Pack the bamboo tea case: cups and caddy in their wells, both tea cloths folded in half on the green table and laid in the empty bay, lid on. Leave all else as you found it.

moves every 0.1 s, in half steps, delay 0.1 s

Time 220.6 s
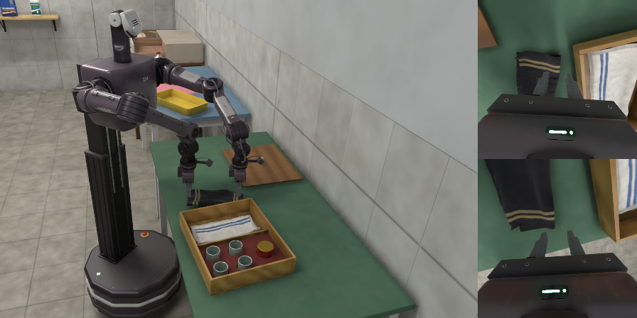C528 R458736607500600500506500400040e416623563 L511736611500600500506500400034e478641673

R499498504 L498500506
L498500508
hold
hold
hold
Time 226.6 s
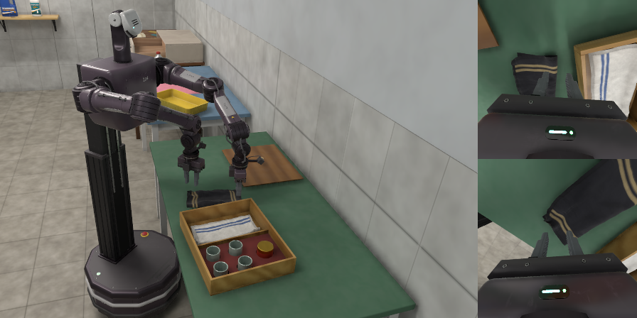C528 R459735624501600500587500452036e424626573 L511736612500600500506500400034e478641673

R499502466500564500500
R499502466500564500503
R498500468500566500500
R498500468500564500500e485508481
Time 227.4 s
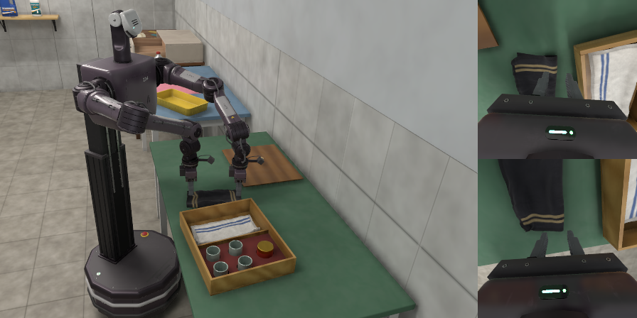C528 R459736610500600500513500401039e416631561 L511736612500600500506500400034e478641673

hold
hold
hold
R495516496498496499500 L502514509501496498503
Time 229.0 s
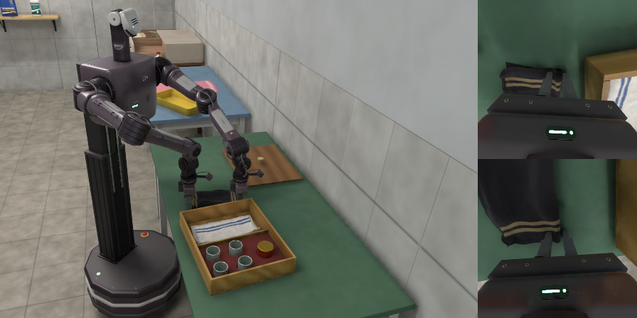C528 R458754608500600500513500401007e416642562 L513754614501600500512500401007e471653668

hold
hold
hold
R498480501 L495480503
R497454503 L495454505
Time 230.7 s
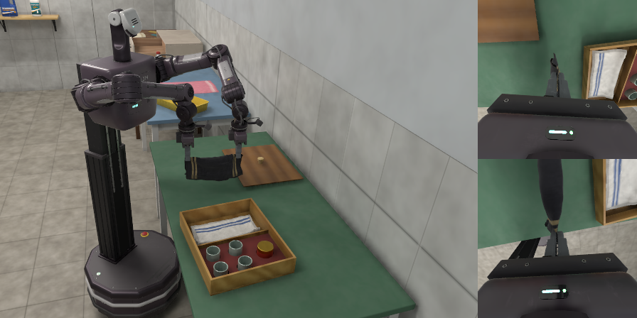C528 R455699621500600500522500403002e413603567 L507699633501600500522499403002e484608704

R483500539500468500500 L465498594500468500500e500492589
R484500535500470500500 L463500587502470501500e499506585
R486500529500476500500 L468500570502476501500e496506565
R490500520500482500500 L476498549502484501500
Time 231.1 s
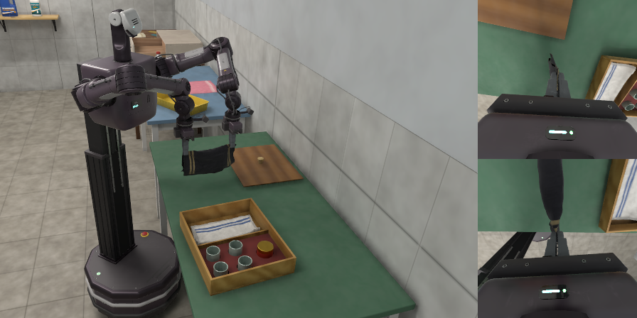C528 R452699628500600499542499409002e415601571 L501699651501600500542499409002e484607720

R493500509 L487498525500492500500
hold
hold
hold
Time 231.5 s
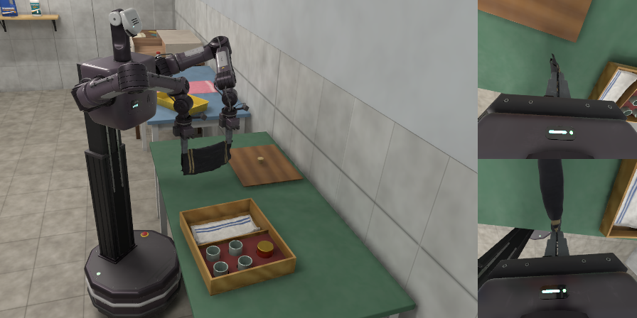C528 R451699631500600499549499413002e416600573 L498699658501600499549499413002e483608727

L498498499500498500500
hold
R496498501
L496500499
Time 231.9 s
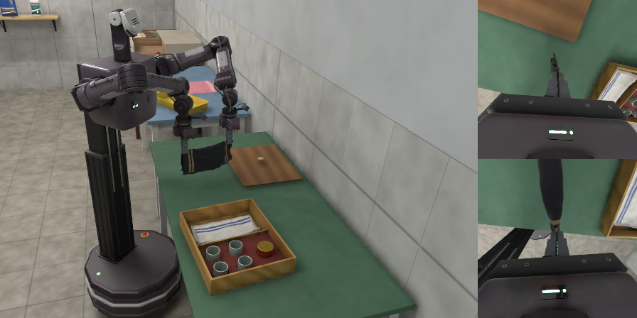C528 R451699631500600499549499413002e416600573 L498699658501600500549499413002e483608727

L496500499
hold
hold
hold
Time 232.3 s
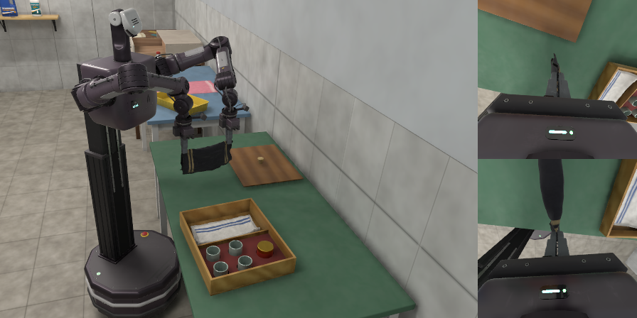C528 R451699631500600499549499413002e416600573 L498699658501600500549499413002e483608727

hold
B505497498
B513491495
B522484491
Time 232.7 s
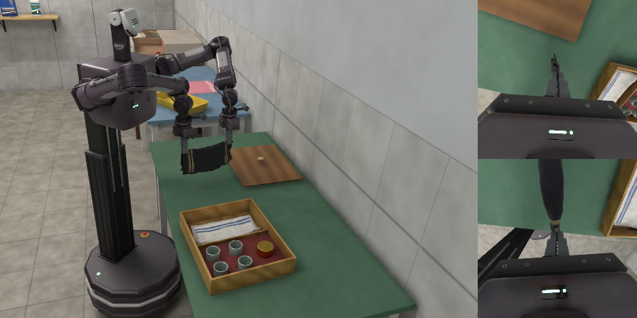C528 R451699630500600499548499412002e417600570 L499699657501600499549499413002e485608724

L501500490502500501500 B530478488
B536473485
B540469483
B542468482
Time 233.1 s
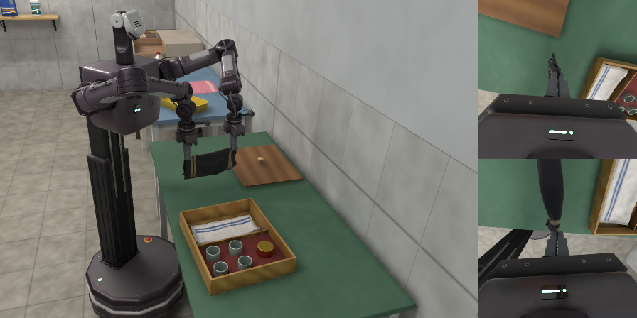C528 R457700610500600499545500411002e420601550 L506699635500600500545500411002e495608701

R493496504501498498500 B543468482
B542469483
B539472484
B533476486
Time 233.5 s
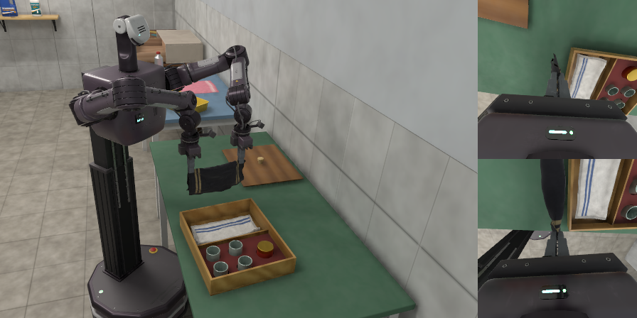C528 R463699585500600500540500409002e423600527 L513699607501600500540500409002e506608674

B526481488
B518486492
B510493496
hold
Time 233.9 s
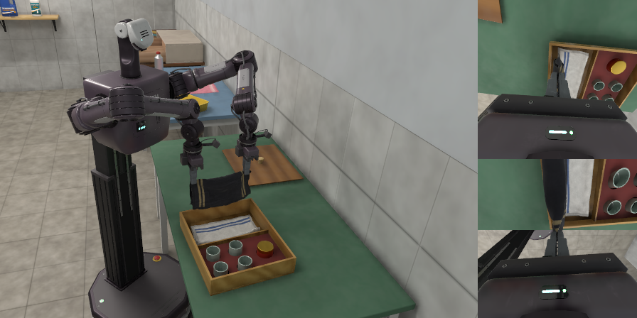C528 R466699569500600500538500407002e424600516 L517699590501600500538500407002e511608661

hold
R501500504
hold
hold
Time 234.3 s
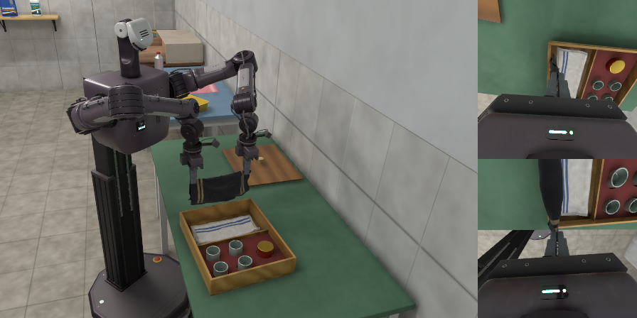C528 R466699571500600499538499407002e424600517 L517699591501600499538499407002e511608661

hold
hold
hold
hold
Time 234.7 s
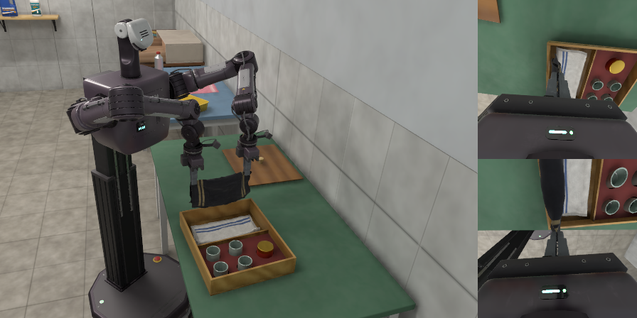C528 R466700570500600500537500407002e424600516 L517699590500600500538500407002e511608661

hold
hold
hold
hold
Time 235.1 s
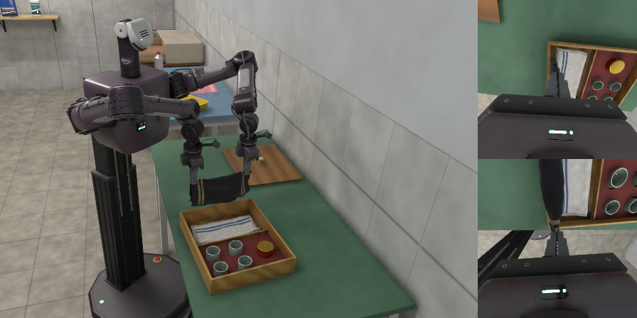C528 R466699570500600500538500407002e424600516 L517699590501600500538500407002e511608661

hold
hold
hold
hold
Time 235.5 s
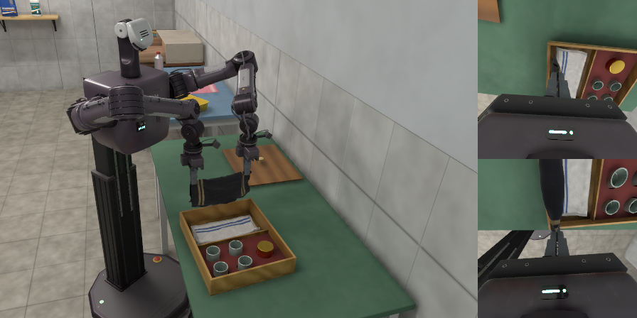C528 R466699570500600500538500407002e424600516 L517699590501600500538500407002e511608661

R497524497 L497524497
R497550497 L497552497
R497570497 L499570498
R499578496 L499576496
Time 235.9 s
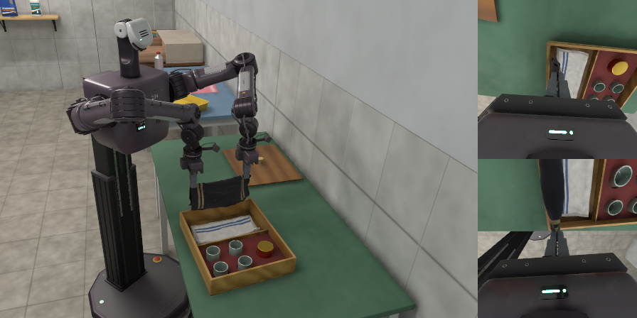C528 R466707570500600500537500407002e427606516 L517707590500600500538500407002e513613659

R501576490 L500578492
R502570484 L504570485e507534460
R506558471 L508556471e503526451
R511548460 L511548460
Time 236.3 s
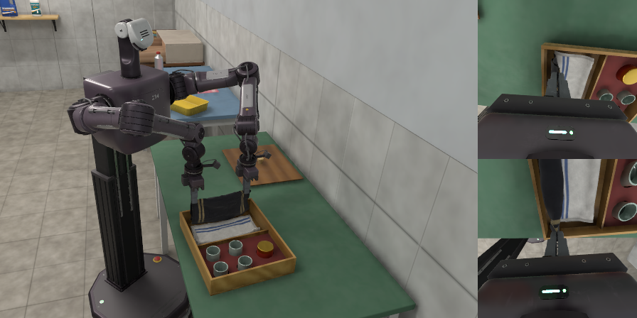C528 R467724567500600500538500407002e431615516 L518724587500600500538500407002e514620651

R515544454 L512544456500500500500
R515544454 L514542456
R514542456 L516542457
R514542456 L516542457
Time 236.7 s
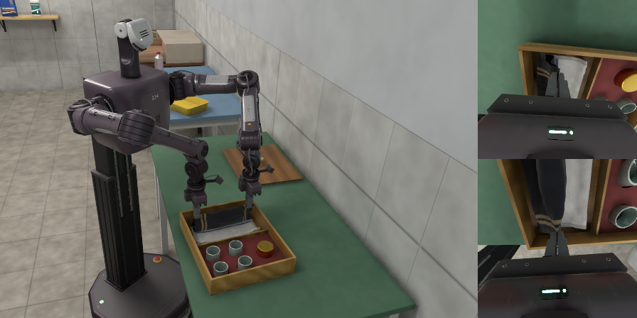C528 R471734557500600500538500407002e430621513 L522734577500600500537500407002e514627639

R514542456e501522496 L514540456
R514540458e502520499 L514540458
R514534464 L512534464
R510526472500500500521e498528493 L510526472498500499521
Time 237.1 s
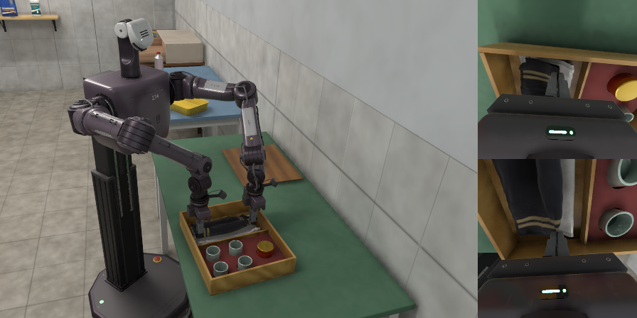C528 R475743548500600500538500407002e430625513 L526743568500600500537500407002e511634628

R505514483 L504514485
R499504496
R498500501 L498498501
hold
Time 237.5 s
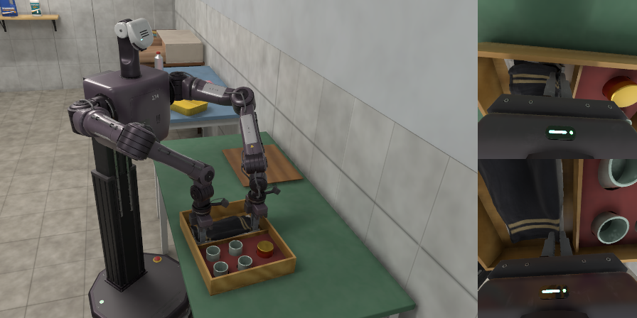C528 R476746544500600500538500407022e430628512 L527746565500600500537500407021e510635626

hold
hold
hold
R498498501
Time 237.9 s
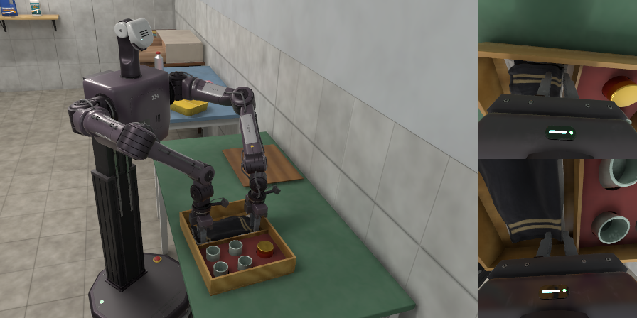C528 R476746544500600500538500407023e430628512 L527746565500600499537499407023e510636626

hold
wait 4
L498498499
hold
hold
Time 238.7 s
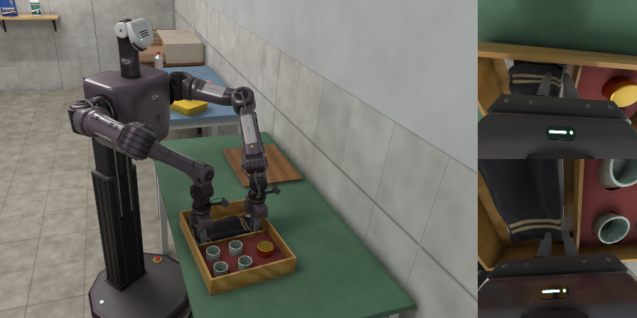C528 R476746545500600500538500407023e430628512 L527746565500600499537499407023e510636626

hold
R498488499 L497484503
R496476499 L498464508
R491464495 L501442525
R486458490500502500503 L502430551500500500504
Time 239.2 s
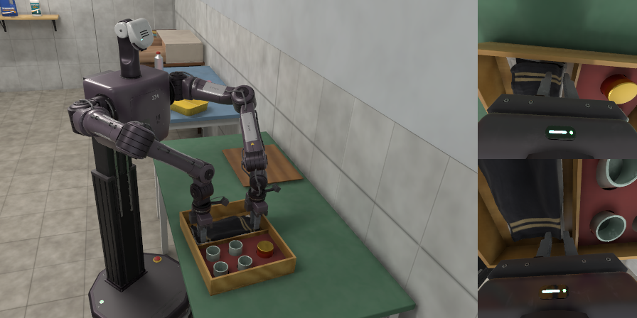C528 R476743544500600500538500407023e428625510 L527741566500600499537499407023e511631630

R482452482 L504438580e518452576
R475450476500500500504 L508454606502500501508e515460594
R467454468 L510474619e509474600
R460460458 L509490623500500500511e503494607
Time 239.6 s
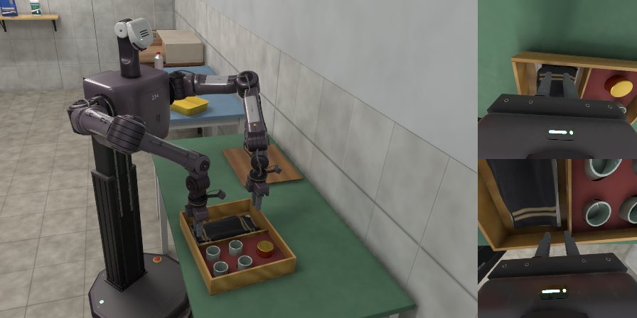C528 R472733540500600500537500407027e420617505 L529729585500600500538500407030e515622652

R455468452500502500500 L510498621e497516615
R453474452500502500504e439498464 L509498623500500500503e486522615
R454478450e436506463 L509498623e475520609
R453482447e436506470 L510498621502500501504e468524607
